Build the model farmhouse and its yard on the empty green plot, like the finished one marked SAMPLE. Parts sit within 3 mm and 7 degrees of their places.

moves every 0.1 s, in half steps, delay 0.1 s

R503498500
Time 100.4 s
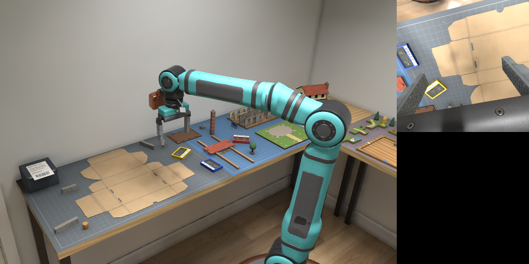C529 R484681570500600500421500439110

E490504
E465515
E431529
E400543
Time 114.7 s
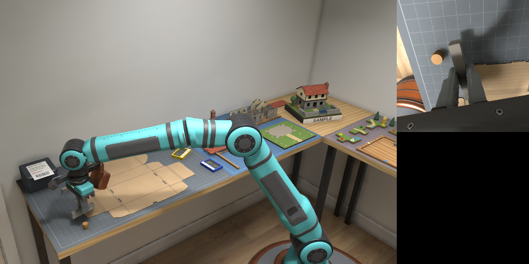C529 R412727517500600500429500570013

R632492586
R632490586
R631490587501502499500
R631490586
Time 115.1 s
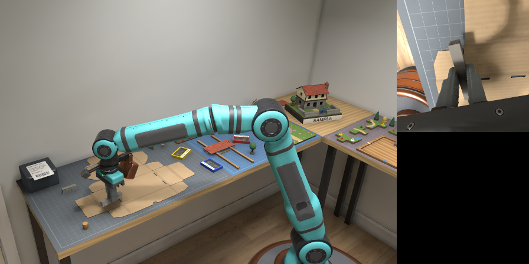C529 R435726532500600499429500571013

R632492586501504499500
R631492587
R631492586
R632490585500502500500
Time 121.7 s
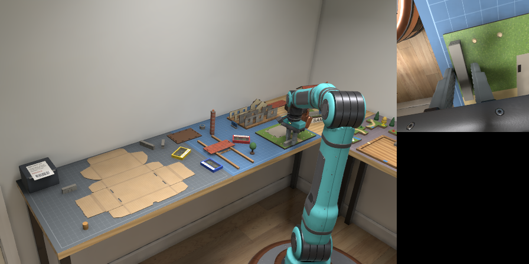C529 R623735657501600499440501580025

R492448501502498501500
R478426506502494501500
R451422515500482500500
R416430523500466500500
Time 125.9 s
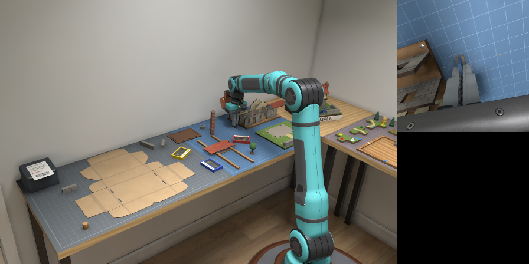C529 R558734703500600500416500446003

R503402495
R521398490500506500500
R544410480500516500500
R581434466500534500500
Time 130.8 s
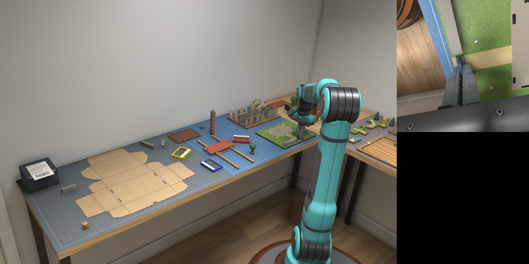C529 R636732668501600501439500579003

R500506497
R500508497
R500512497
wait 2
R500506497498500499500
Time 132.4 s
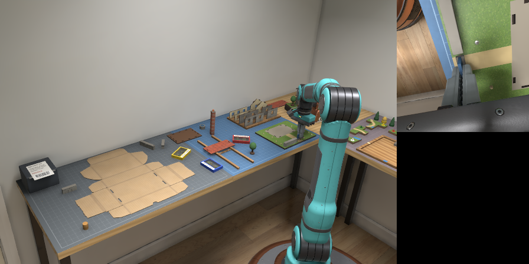C529 R636731668500600500439500579003

R501502498
R501504498
R500504497
R500506497
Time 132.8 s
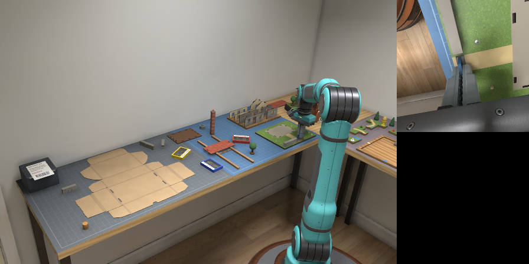C529 R637732668500600500439500580003

R500508497
R498512496
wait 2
R498506496498500503500
R500498497496498505500
R500494497495498506500
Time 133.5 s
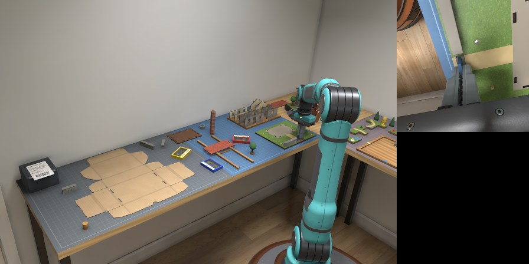C529 R637732668500600500439500580003

R500490497
R500490497498500503500
hold
hold
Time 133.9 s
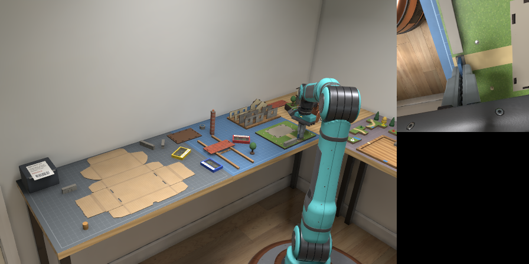C529 R637731668497600497439500579003

hold
hold
R498500496
R498502496
R497504498
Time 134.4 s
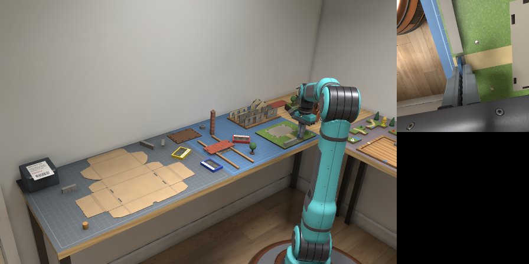C529 R636731668497600497439500579003

R498504499
R498506499
R501508498
R501510498
R501512498
hold
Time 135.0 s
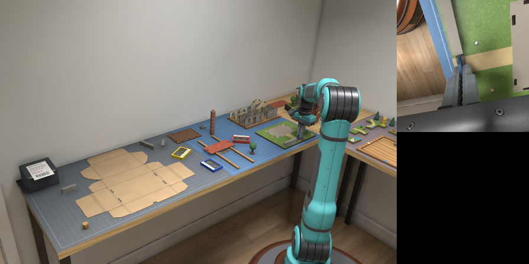C529 R636732668497600498439500579003

hold
R501506498
R501500498
R501494498
R501492498
R500490497
hold
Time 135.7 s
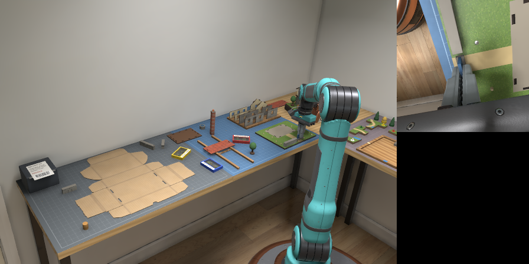C529 R637732668497600497439500579003

hold
hold
hold
R495498496504502495500
R494500495506502492500
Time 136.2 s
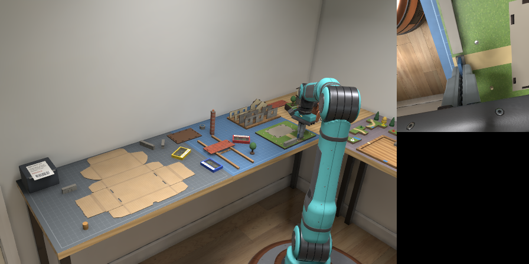C529 R636731668497600497439500579003

R492500494
R496500495
R500502497
R501504498
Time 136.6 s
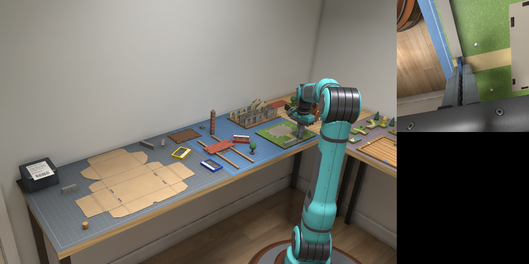C529 R635731667500600500440500580003

R500504497
R500506497
R500506497
R501508496
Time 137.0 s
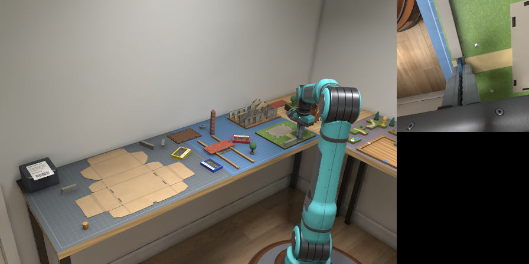C529 R636732667500600500440500580003

hold
hold
hold
R501500498501500498513
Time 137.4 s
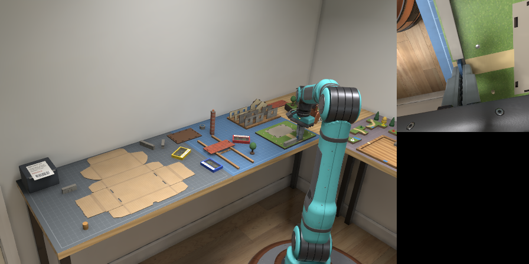C529 R636733667500600500440500580003

hold
hold
R500498497500500500500
R500494497
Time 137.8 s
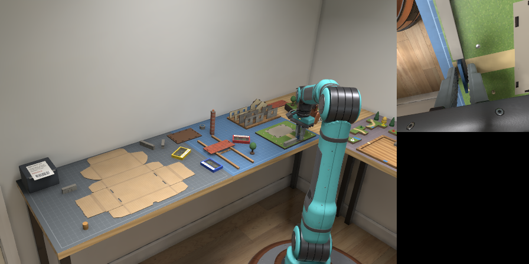C529 R636734667501600500440500580016

R500478497
R497458498500500500518
R479442494500498500500
R456440492501496498500
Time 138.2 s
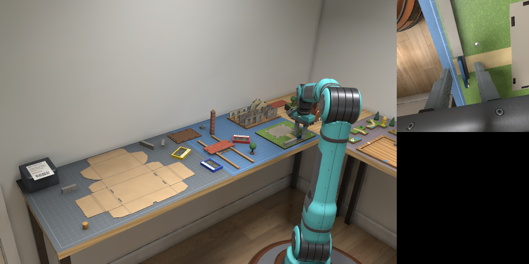C529 R635728667501600500439500580034

R415452486501490498500
R379466483502486497500
R355482477502482497500
R345492477505480497500
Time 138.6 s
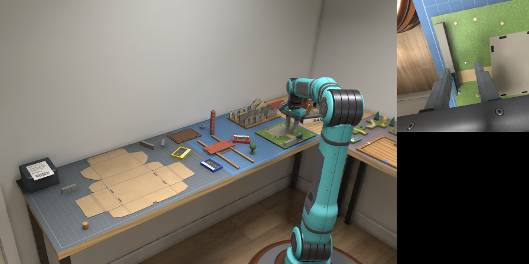C529 R617722665503600501434501575034

R343498476505478497500
R341498477506476497500
R342498477506472497500
R340498477506470497500
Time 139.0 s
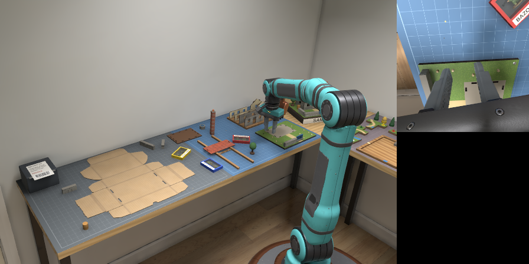C529 R590722661505600505424501565034

R340500476506470498500
R340500477506470498500
R340500478506468498500
R339498479508466497500
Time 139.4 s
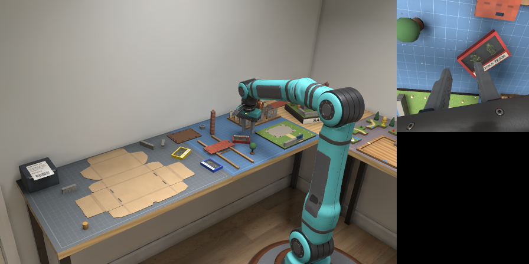C529 R562722658507599510413501550034

R337498478508466498500
R338500477508466498500
R339500478508466499500
R339500479506468500500
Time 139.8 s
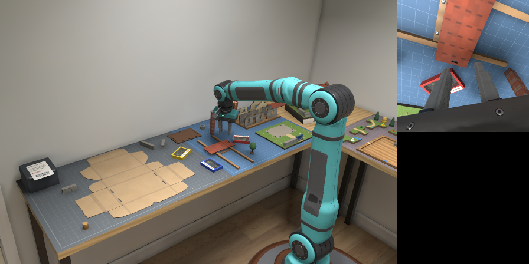C529 R534722654507599516405501531034

R339498479507470502500
R339500480507470502500
R339500480506472501500
R338500479506474501500
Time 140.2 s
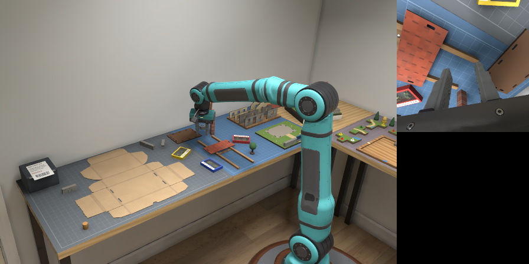C529 R506722651504598521401501514034

R337500478506476501500
R341502478506478501500
R351512484506482502500
R368524489504486502500
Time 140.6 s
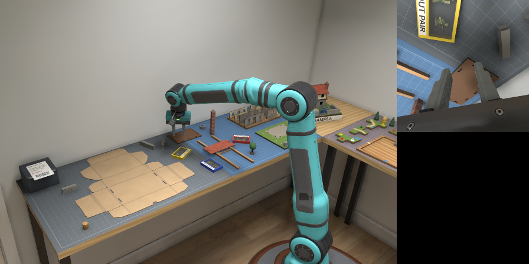C529 R479722647501597525400501501034

R406538499502490502500
R448542505
R480530507
hold
